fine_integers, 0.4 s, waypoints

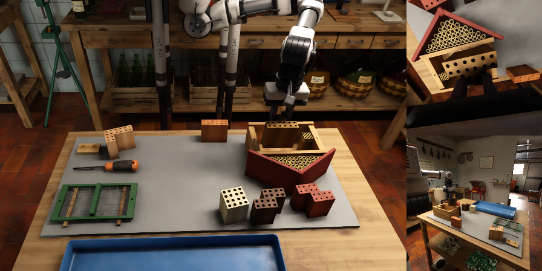R 649 222 187, 0 0 -100, 0 -100 0, 28. Base. Camera 1328 -45 754, -74 5 -67, 5 100 2
64934,22205,18695,31411,-74,-47,2848,0,0,0

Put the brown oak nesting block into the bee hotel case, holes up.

64778,22048,14004,31409,62,-55,0,-2,-5,0
